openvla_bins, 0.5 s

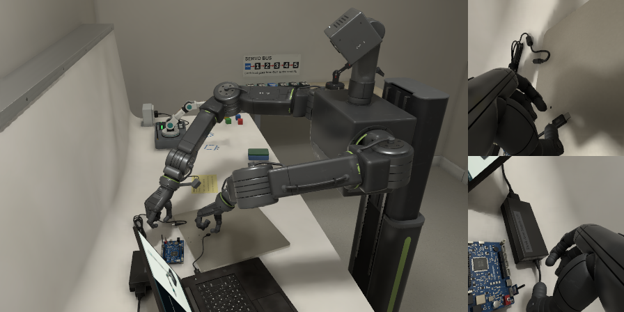R -224 209 1141, -4 92 40, -62 29 -73, 13, tips 15 21 90, 15 57 92, 6 37 62, -8 34 56, -18 32 50. L -86 245 1208, -12 98 18, 93 18 -33, 10, tips 14 -24 91, 15 -56 91, 5 -37 62, -8 -33 55, -18 -33 50. Base. Camera 1525, 1 -90 -44

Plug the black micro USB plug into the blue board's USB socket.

128 128 128 128 128 128 43 128 128 128 128 128 128 128 128 128 128 128 128 128 128 128 128 136 131 128 128 128 31 128 128 128 128 128 128 128 128 128 128 128 128 128 128 128 128 128 128
